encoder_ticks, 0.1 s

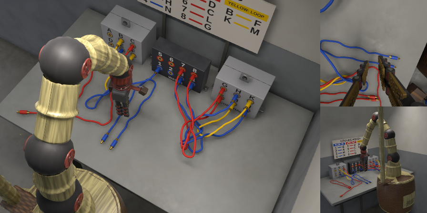R joints -10 11 20 118 0 31 -97, 467 76 148, 0 0 -100, -96 -28 1, 26. Torso joints 261. Base. Camera -112 -385 1450, 44 23 -87, 50 -86 2
1937,2174,2276,3395,2048,2396,947,26,261,0,0,2048

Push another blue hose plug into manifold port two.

1930,2142,2292,3437,2043,2370,685,26,261,0,0,2048
